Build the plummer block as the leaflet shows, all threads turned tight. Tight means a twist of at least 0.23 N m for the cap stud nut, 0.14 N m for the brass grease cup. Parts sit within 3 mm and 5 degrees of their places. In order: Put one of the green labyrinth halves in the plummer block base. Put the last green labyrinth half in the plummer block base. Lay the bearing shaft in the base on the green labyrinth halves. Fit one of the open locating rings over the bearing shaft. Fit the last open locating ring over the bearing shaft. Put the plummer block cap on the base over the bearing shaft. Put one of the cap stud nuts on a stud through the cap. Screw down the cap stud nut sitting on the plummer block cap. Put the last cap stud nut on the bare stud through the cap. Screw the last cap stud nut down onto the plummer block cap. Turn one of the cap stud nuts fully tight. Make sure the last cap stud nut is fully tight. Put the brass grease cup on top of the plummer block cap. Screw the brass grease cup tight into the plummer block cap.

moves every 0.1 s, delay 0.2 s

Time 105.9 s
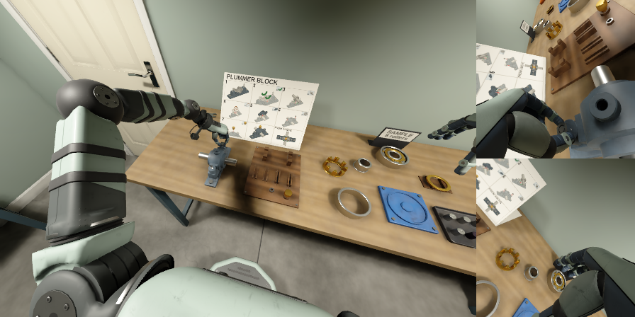C552 R610567308500600499525501597081t513490603i518589604m503590605r489590602e613534223 L480630376500600500402500479006t514473604i513447605m505464556r492466550e432545316 E514552

L500500499500454500500t500501500i500499500e494482489
L500500498499443500500t500501500
L500499498499440501500
L500500499500440501500i500501500
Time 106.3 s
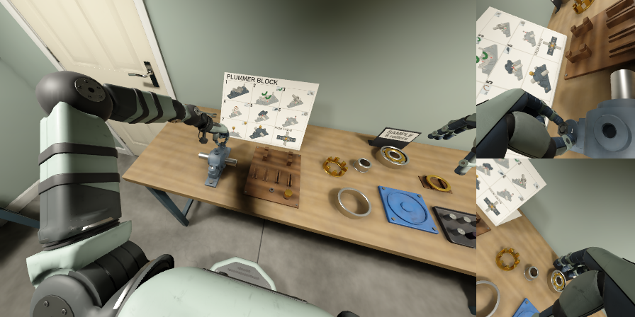C552 R610567308500600499525501597081t513490603i518589604m503590605r489590602e613534223 L480630376500600500421500439008t513475604i513445605m505464556r492466550e431541314 E514552

L500500500500440501500
L500500500500440501500t500502500i500501500m500500502r500500502
L500500500500439501500t499500501i500499501m500500507r500500506
L499500500500439501500t499497501i500502501
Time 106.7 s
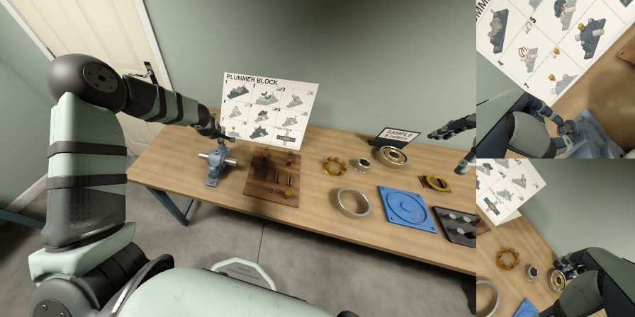C552 R610567309500600499525501597081t513490603i518589604m503590605r489590602e613534224 L480630376500600499495499400009t514476604i513446605m505464556r492466550e442534312 E514552

L499501499500443501500t499500500i500502500
L500501498500463501500t501491498i501508498m500499500r499500500
L500501498500490500500t502482493i502516493m500500498r500500497
L498500499500522499500t503473489i504525489m500500497e479490500
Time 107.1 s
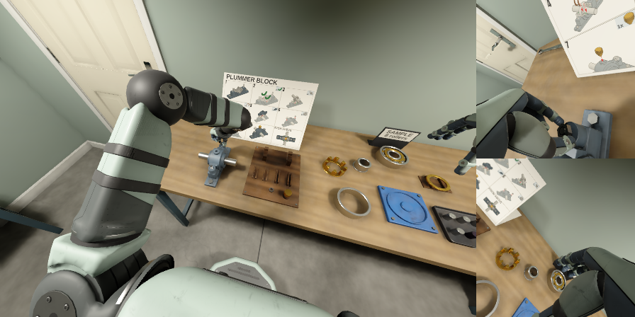C552 R610567308500600499525501597081t513490603i518589604m503590605r489590602e613534224 L480629376500600500569500428009t512476605i513447605m505464562r492466556e464540314 E514552

L498499499500546499500t503472487i505527486m500500497
L498498498500558499500t504469485i506529485m500500497r500500498
L499498498500561499500t504470486i505527486m500500497r500500498
L499498499500561499500t503473488i504525488r500500498
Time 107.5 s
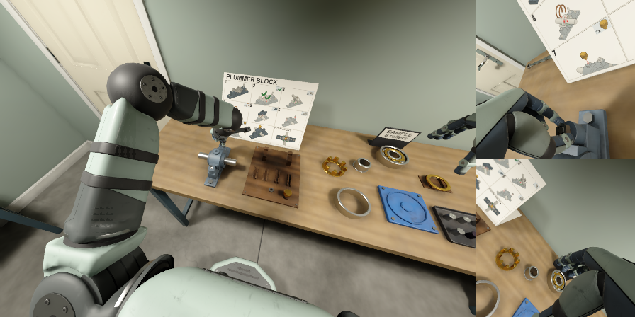C552 R609567308500600499524501597081t513490603i518589604m503590605r489590602e613534224 L480630376500600500537500407004t513473604i514449604m505463559r492466553e459538314 E514552

L499498499501561499500t502477491i504522490m500500497r500500498
L499498499501562499500t500482493i503518493r500500498
L499497500501562499500t500486495i502514495m500500498r500500498
L499497500501562498500t500490496i502511496m500500498r500499498
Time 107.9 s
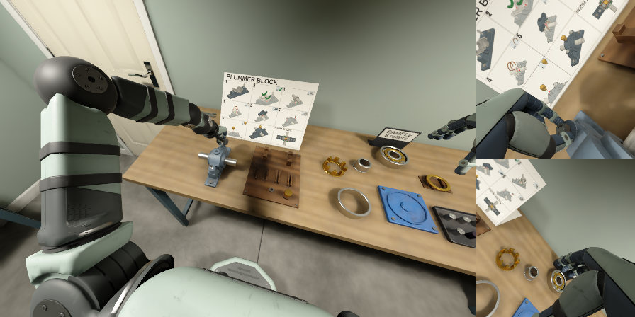C552 R610567308500600499524501597081t513490603i518589604m503590605r489590602e613534223 L480630376499600499453499412004t514472604i513449605m506463556r492466550e437535312 E514552

L498497500501558498500t499493498i501508498
L498498500501538499500t500497499i501503499m500499500r500500501
Lt500499500i500499500m500500501
Lt499500500
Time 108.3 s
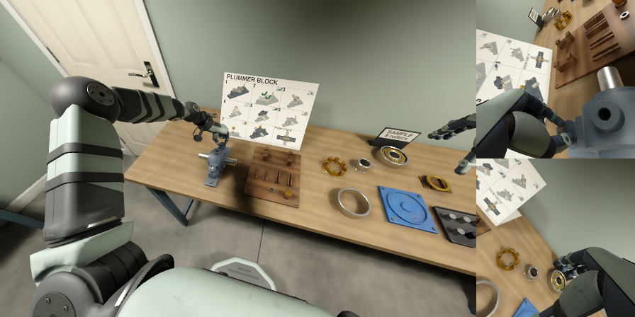C552 R610567308500600499525501597081t513490603i518589604m503590605r489590602e613534223 L480630376500600500403500474005t514473604i513448605m506463554r492465548e432543315 E514552

Lt499500500
Lt500501500i500500499
Lt500503500i500498500
Lt500504500i500497500
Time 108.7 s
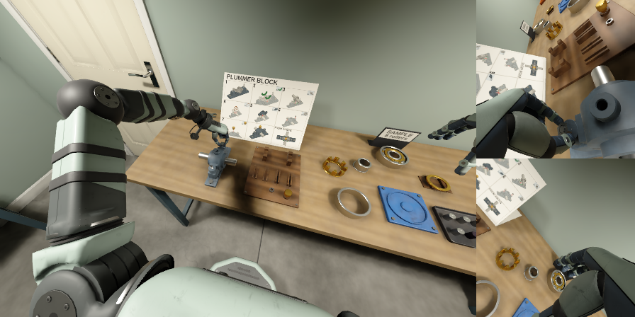C552 R610567308500600499525501597081t513490603i518589604m503590605r489590602e613535224 L480630376500600500402500479007t513474604i513446605m506463555r492466550e432545317 E514552

Lt500503500
Lt500502500m500500503r500500502
L500499498m500500505r500500504
Lt499501500m500500505r500500505
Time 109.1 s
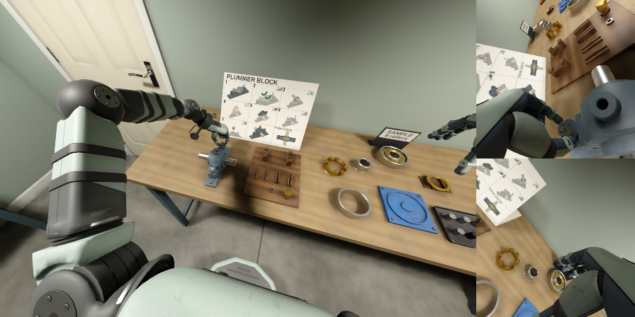C552 R610567308500600499525501597081t513490603i518589604m503590605r489590602e613534223 L480630376500600500402500479012t513478604i513443605m506463555r492466550e432545317 E514552

Lm500500504
hold
Lm500500502r500500501
L499499499500489500500
L500499499500469500500e492488492
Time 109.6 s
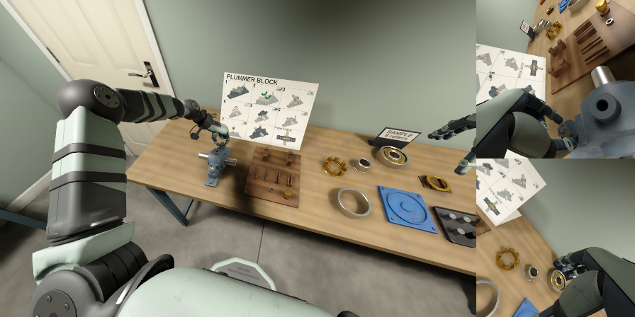C552 R610567308500600499525501597081t513490603i518589604m503590605r489590602e613534223 L480630376500600500402500479013t513478604i513443605m506464561r492466555e432545317 E514552

L500499498500454500500
L500499498500449501500
L499500499500449501500
L500500500500449500500
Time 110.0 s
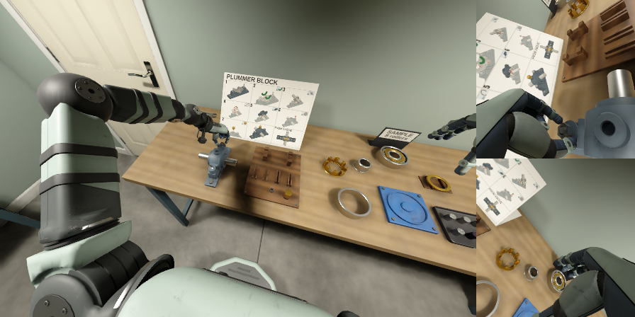C552 R610567308500600499525501597081t513490603i518589604m503590605r489590602e613534223 L480630376500600500417500444013t513479604i513443605m506464562r492466555e430540313 E514552

L500500500500448500500
L500500500500448501500
L500500499500449501500
L499500499500448500500
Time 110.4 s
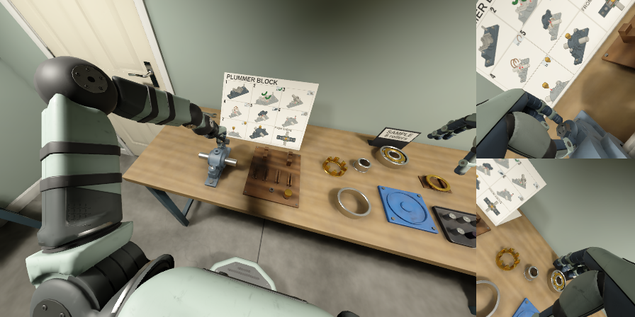C552 R610567309500600499525501597081t513490603i518589604m503590605r489590602e613534224 L480630376500600500477500403013t513479604i513443605m506464562r492466555e440534312 E514552

L499500499500447500500t500497500i500503500
L499501500499447501500t500495500i500505500
L499501499499459501500
L499500498500480500500i500503499
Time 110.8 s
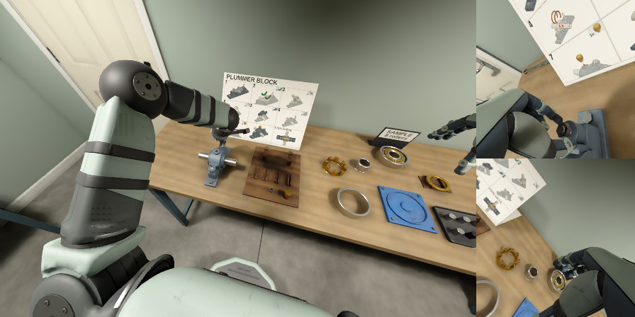C552 R610567308500600499525501597081t513490603i518589604m503590605r489590602e613534224 L480630376500600500549500413013t513478604i513443605m506464562r492466555e460538314 E514552

L498499499501508500500t501488496i502513495m500500499r500500499
L497499499500537500500t502478491i504523490m500500497r500500497e466481499
L497499498500555499500t503474488i505526488
L498499498500561498500t503472486i506528486m500500497
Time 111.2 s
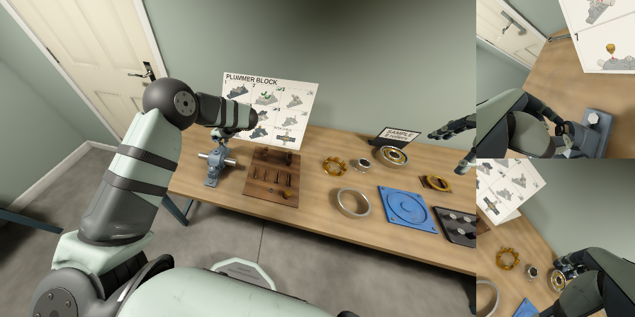C552 R610567308500600499525501597081t513490603i518589604m503590605r489590602e612534223 L480630376500600500573500431006t513473604i513447605m506463562r492466555e468543314 E514552

L499498498500562499500t502471486m500500497r500500498
L500498499501562499500t501473487r500500498
L500498499501562499500t500475488i505526487m500500497r500500498
L499498499501563498500t500478490i504523490r500500498
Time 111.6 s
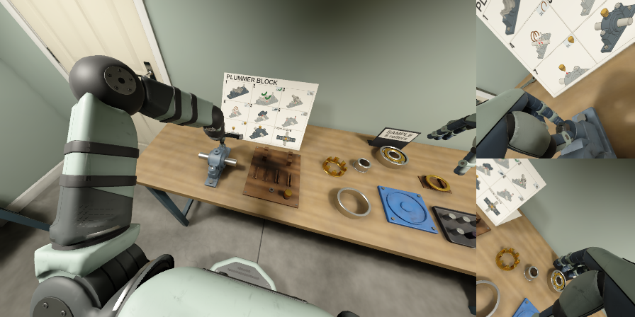C552 R610567308500600499524501597081t513490603i518589604m503590605r489590602e613535223 L480630376500600499499499400003t515471604i513448604m506463558r492466552e446535313 E514552

L499497500500563498500t501481492i504520492m500500497r500500498
L499497500501563499500t501483493i503517493r500499498
L499497500501549499500t500491497i501509497m500500499r500500499
L499497499501524500500t499500500i501500500m500500501r500500501
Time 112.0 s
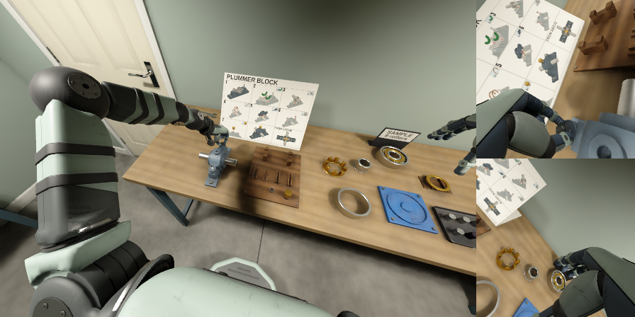C552 R610567308500600499524501597081t513490603i518589604m503590605r489590602e614535223 L481630376500600499429499430004t513472604i514448605m506463555r492466550e431540313 E514552

Lm500500502
L500498499t499500500i500500499
L500499499500486500500t500500499i500500499
L500500500499463500500t500501500i500499500e493487491
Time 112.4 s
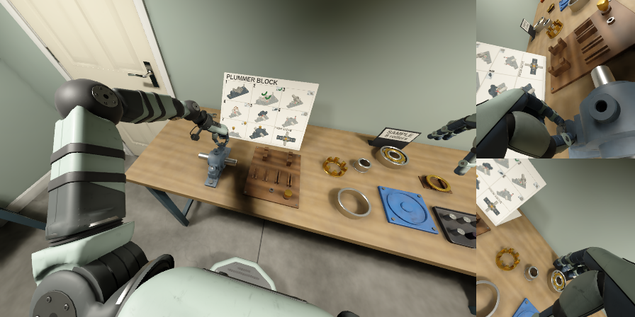C552 R610567308500600499525501597081t513490603i518589604m503590605r489590602e613535223 L480630375500600500403500478006t514474604i514447605m506463555r492466549e432545316 E514552

L500500499499447500500t500502499i500497500
L500500498500441501500i500498500
L500500498500439501500
L500500499500439501500i500501500
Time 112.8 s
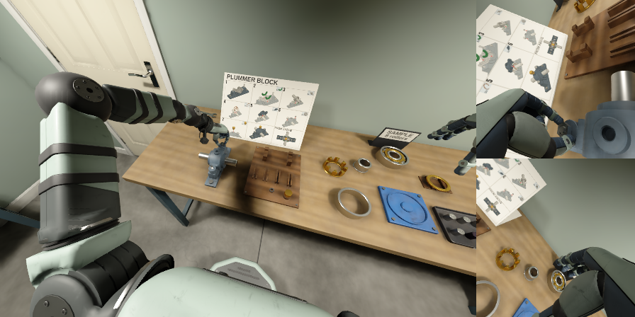C552 R610567308500600499525501597081t513490603i518589604m503590605r489590602e613535223 L480630376500600499416500446008t513475604i514446605m506463556r492466550e430540313 E514552

L500500500500439501500
L499501500500440501500t500502501i500500501m500500503r500501503
L499501499500439501500t500500502i499500501m499500507r500501506
L499501499500439501500t500498501i499502500
